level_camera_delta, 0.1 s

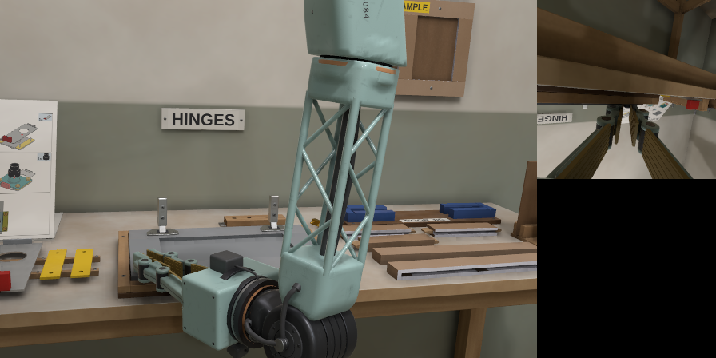R -174 331 835, -70 4 71, -71 0 -71, 13. Camera 377, 1 21 98, 100 -5 0

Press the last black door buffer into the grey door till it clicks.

R500499500500500500521
